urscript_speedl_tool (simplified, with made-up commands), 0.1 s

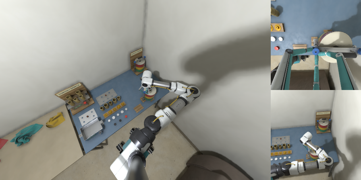R 104 904 508, 2 100 0, 99 -2 11, 20, tips 0 -18 198, -1 15 196, -11 10 198. Base. Head -46 59. Camera 1101, 0 86 51, 100 0 0

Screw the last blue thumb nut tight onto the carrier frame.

speedl(in_tool([0.000, 0.000, 0.000, 0.01, 0.00, -0.05]), a=5)
rq_move(225)
set_thumb([0.000, -0.010, 0.004])
set_index([0.010, 0.001, -0.001])
set_middle([0.000, 0.000, 0.000])
set_base([0.000, 0.000, 0.00])
set_head([0.00, 0.00])
